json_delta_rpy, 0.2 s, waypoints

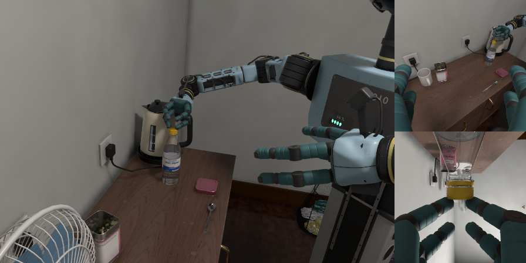R 333 -498 241, 71 64 -30, -67 74 0, 13, tips 18 -15 131, 19 14 130, -19 14 131, -19 -15 131. L 479 92 449, 15 -92 -35, -99 -17 1, 112, tips 19 66 131, 19 -66 131, -19 -66 131, -19 66 131. Camera 864 367 679, -54 -73 -42, -82 56 8

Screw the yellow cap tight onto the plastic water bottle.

{"right": {"position": {"x": 0.3, "y": -0.5, "z": -13.7}, "rotation": {"roll": 0.0, "pitch": 0.5, "yaw": 0.1}, "grip": 0.13, "thumb": {"thumb_x": 1.6, "thumb_y": 0.0, "thumb_z": 0.2}, "index": {"index_x": 0.0, "index_y": 1.1, "index_z": 1.0}, "middle": {"middle_x": 0.0, "middle_y": 0.4, "middle_z": 0.1}, "ring": {"ring_x": 0.0, "ring_y": -0.4, "ring_z": 0.1}}, "left": {"position": {"x": 0.7, "y": -0.9, "z": 0.0}, "rotation": {"roll": 0.1, "pitch": 0.1, "yaw": 0.0}}}
